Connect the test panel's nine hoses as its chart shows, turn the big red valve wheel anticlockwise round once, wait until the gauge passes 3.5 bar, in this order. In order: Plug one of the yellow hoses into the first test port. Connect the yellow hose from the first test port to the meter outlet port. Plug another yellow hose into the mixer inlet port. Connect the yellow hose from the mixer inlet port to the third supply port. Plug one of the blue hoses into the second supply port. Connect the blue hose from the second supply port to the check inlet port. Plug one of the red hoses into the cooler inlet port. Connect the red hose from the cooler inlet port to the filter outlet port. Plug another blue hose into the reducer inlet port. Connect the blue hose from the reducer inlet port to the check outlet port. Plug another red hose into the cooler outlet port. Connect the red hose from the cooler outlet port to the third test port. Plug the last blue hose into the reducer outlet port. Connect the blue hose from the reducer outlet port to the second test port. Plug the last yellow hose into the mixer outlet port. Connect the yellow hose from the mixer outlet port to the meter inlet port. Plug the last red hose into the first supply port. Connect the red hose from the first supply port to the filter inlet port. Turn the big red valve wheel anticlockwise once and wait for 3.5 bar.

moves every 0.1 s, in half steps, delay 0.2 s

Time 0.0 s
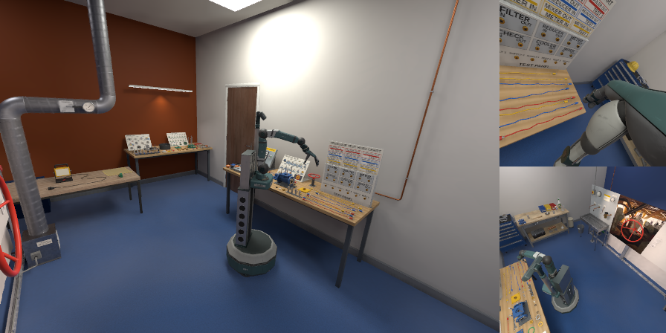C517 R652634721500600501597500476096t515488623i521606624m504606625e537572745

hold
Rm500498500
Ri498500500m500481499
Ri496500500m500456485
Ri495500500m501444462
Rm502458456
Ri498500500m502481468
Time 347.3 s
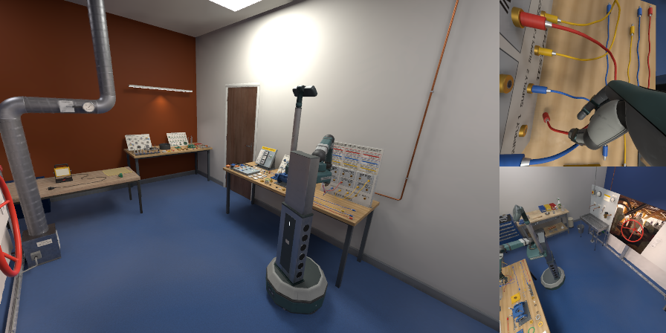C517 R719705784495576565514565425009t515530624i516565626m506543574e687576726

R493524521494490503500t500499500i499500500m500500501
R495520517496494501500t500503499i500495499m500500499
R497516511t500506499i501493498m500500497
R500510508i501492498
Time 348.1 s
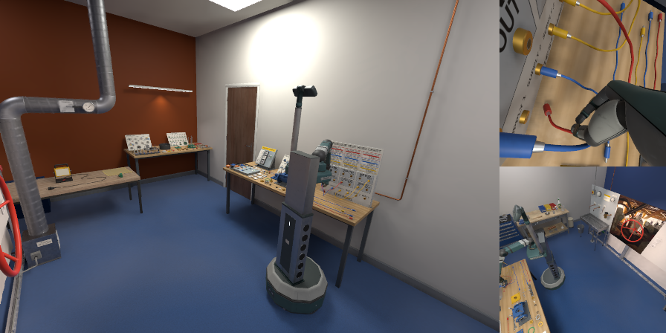C517 R717713790487579560519561423000t515538623i516556624m506543571e686587729

Rt500497501m500500501
Rt500505500i501495500
Rt500507500i500495500
Rt500507499i500495500
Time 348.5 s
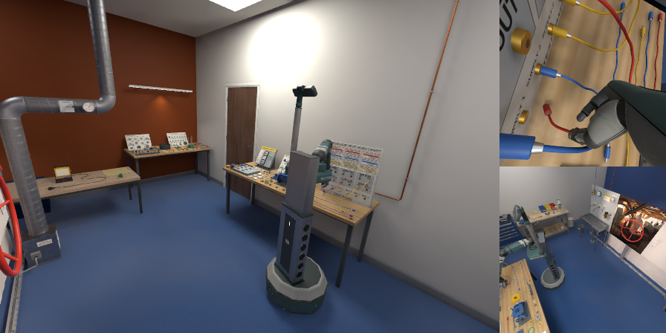C517 R717713790487579560519561423008t515530625i516562625m506543574e686587729

Rt500506500i500495500
Rt500505500i501495500
Rt500504500i501494500
Rt500506500i501494499
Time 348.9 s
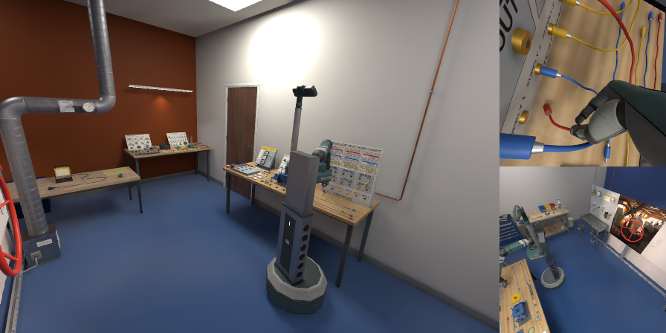C517 R717713790487579560519561423000t515538625i516556626m506543574e686587729

Rt500506500i501495499
Rt500506499i501494498
Ri500497499
Rt501507497i501493498m500500499
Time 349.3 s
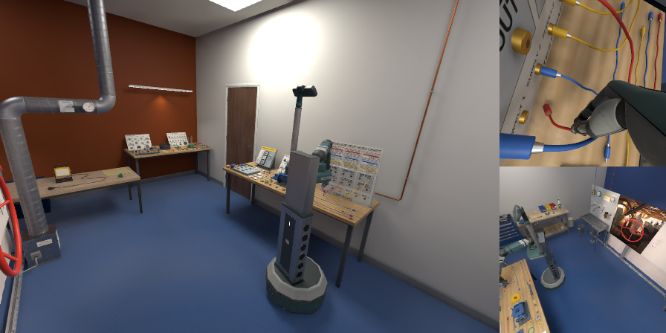C517 R717713790487579560519561423000t515541626i517552626m506543574e686587729

Rt501511496i502489496m500500497
Rt501514495i502485495
Rm500500497
Ri502486495m500500497
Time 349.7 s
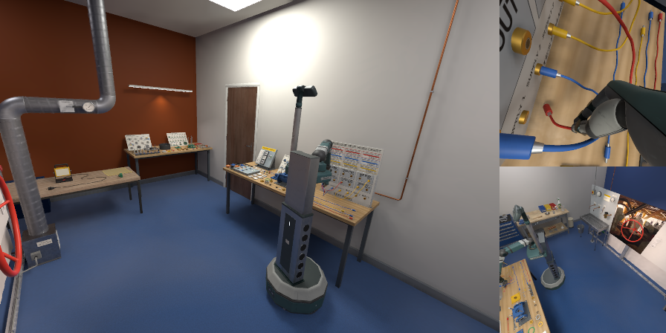C517 R717713790487579560519561423000t515542625i517552626m506543572e686587729

Rm500500497
Rm500500497
Rt502514495m500500497
Rm500500497
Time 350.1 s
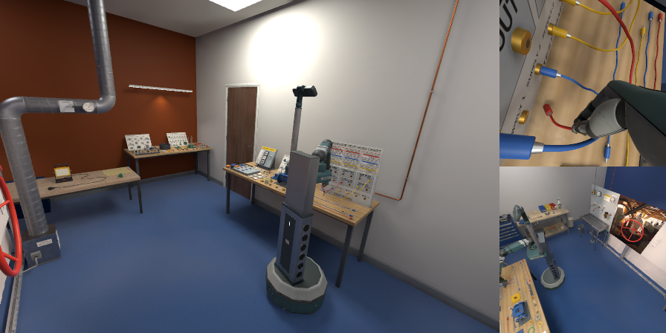C517 R717713790487579560519561423000t514542625i517551625m506543568e686587729

Rm500500497
Rm500500497
Rm500501498
Rt502515495
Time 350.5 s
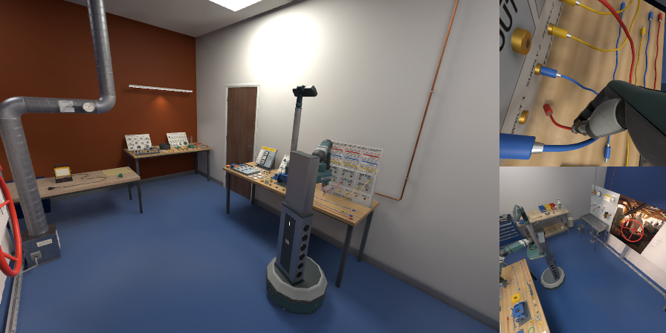C517 R717713790487579560519561423000t514541625i517551625m506544565e686587729

Rm500501499
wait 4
Ri502486495
hold
hold
hold
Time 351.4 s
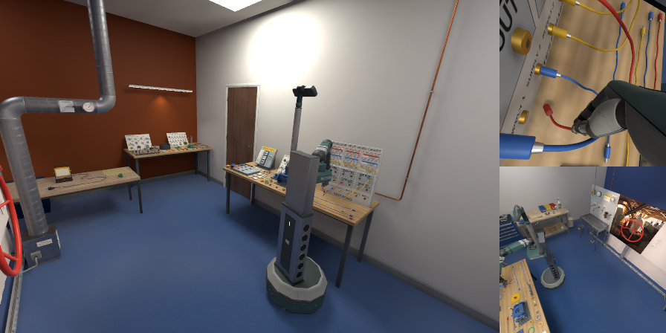C517 R717713790487579560519561423000t514541625i517550625m506545563e686587729

hold
hold
hold
hold
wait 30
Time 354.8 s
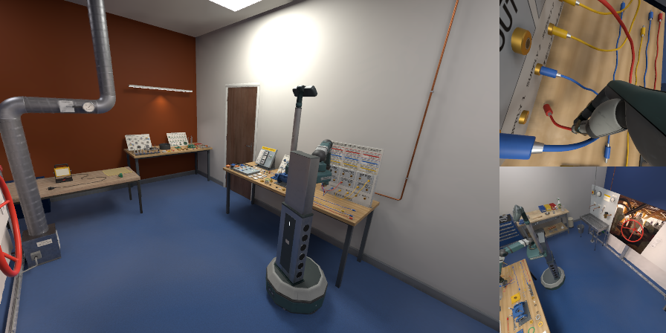C517 R717713790487579560519561423000t514541625i517550625m506545563e686587729

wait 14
R503498500t502514495i502488495
Rt502506497i501496498m500499504
R501496501t501494499i499508500m500499509
R499496504t501488500i499513500m500500508
Rm500500506
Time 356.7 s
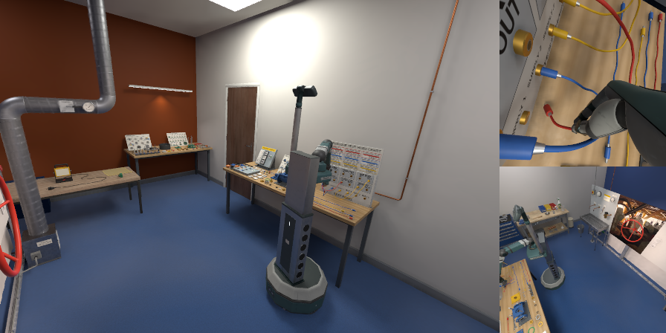C517 R717713790487579560519561423000t515541625i517552626m506544565e686587729

R496500501500498500500t500491500i499508500
R493502502t500495500m500500502
R492504503t500496499m500500502
hold
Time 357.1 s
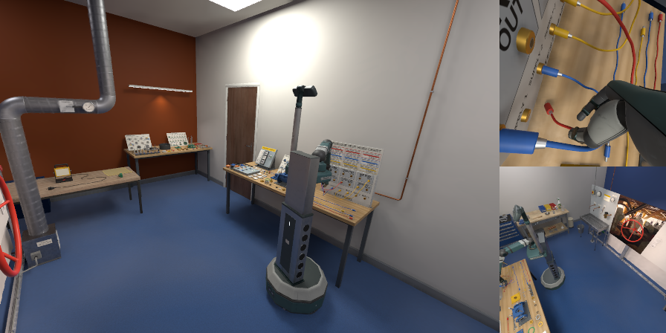C517 R716712791486579560520561423009t515529624i516564625m506544573e686587730

R497500500
hold
Rt499500500
R501500499t500501500
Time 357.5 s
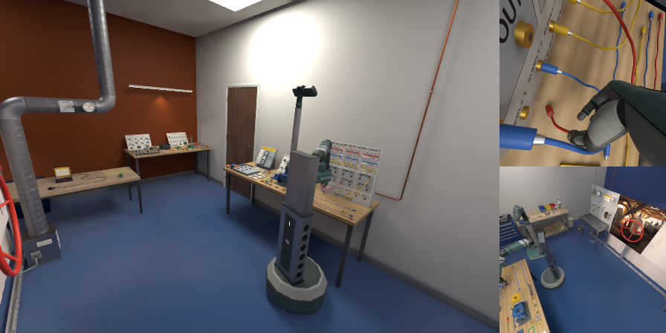C517 R716713791486579560520561423012t515527624i515564625m506544574e685587730

R507498496
R515498490500502500500t500502501
R525496488501504499500
R528498491504502499500
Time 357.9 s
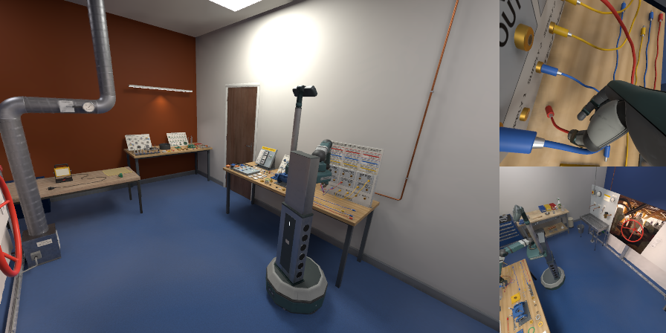C517 R717713791486579560520561423011t515528624i515564625m506544574e686587730

R526508502510494493500
R519516515515488490500
R514518520514486488500
R513516518513486490500
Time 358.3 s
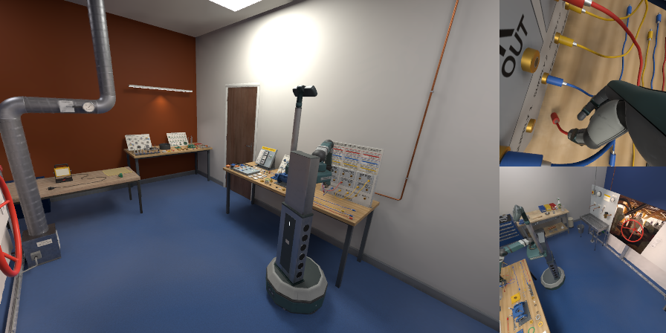C517 R722714790488576563523564427010t515529625i515564625m506544574e688587728

R512512514511488491500
R506508508508492494500
R503504503504496496500
R501502501
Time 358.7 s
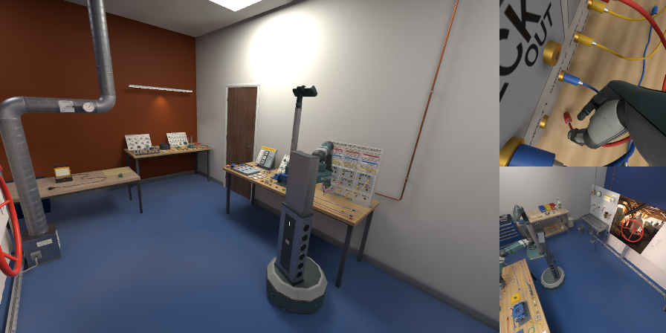C517 R725717794486571569535568436010t515529625i515564625m506544574e689591728

hold
hold
R489504503500498500500
R479510507500496500500
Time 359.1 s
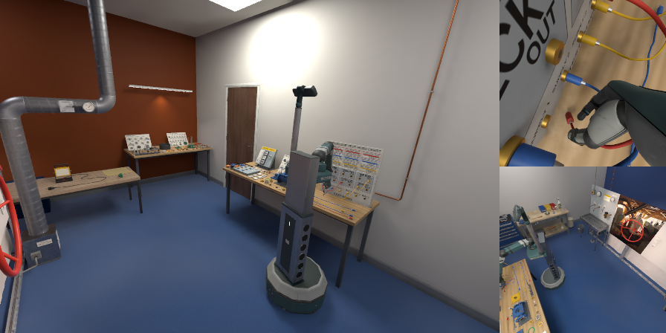C517 R725717795486571569536569437010t515529625i515564625m506544574e689592728

R480512506500496500500
R486508503
R487506502500498500500
R489506500
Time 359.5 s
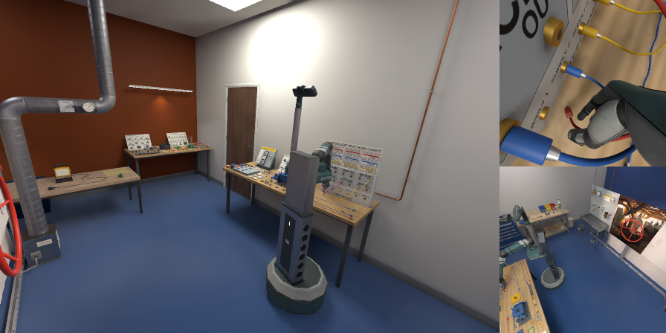C517 R721719796485571569538569438010t515529625i515564625m506544574e688593729

hold
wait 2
R500500500t500506499i500496500
hold
Rt500505500i500496500
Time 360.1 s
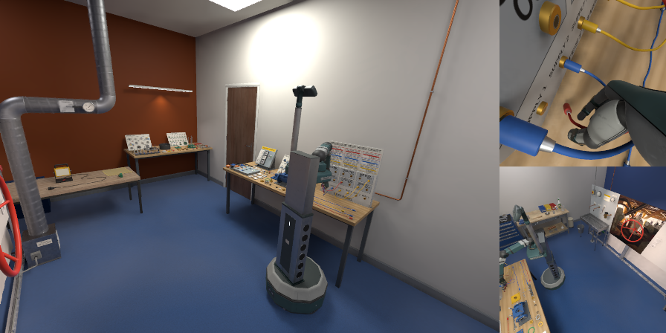C517 R720720796484571569538569438010t515529625i515564625m506544574e687593730

Rt500503500i501495500
Rt500503500
Rt500504500i501495500
Rt499504500i500495500
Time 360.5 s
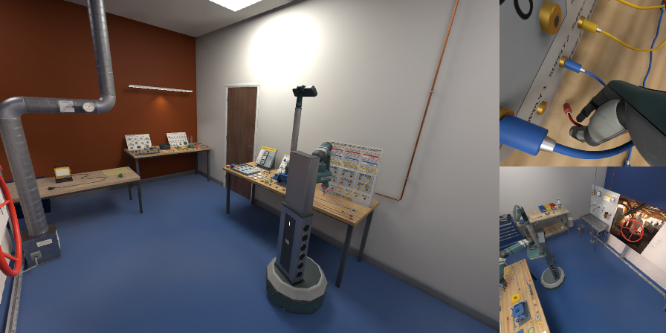C517 R719720796484571569538569438002t516535624i516560625m506544574e687593730

Rt499504500i500495500
Rt500505500i501494500
Rt500506500i501493499
Rt500508499i501492498
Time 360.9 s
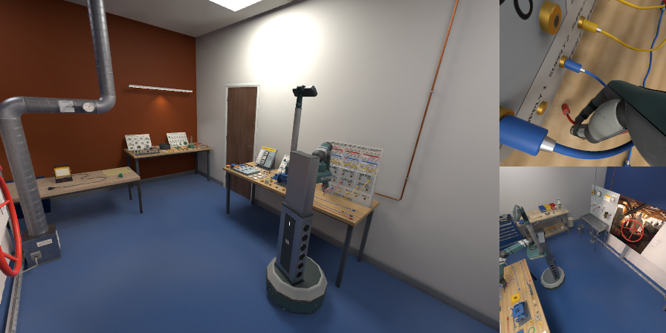C517 R719720796484571569538569438000t515537625i516556626m506544574e687593730

Rt500507499i500495499
Rt501509497i502490497m500500499
Rt501513495i502486495m500500497
Rt501516494i503483494
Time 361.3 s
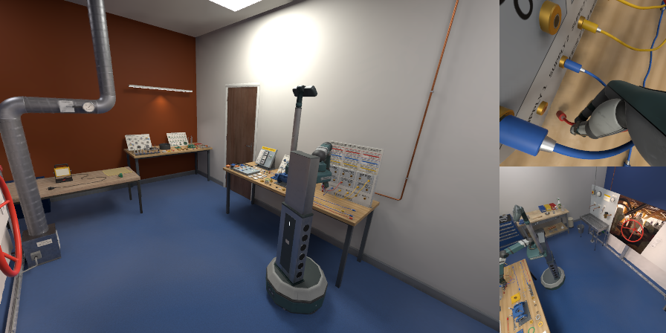C517 R719720796484571569538569438000t515539626i516555626m506544574e687593730

Rm500500497
Rm500500497
Rm500500497
Rm500500497
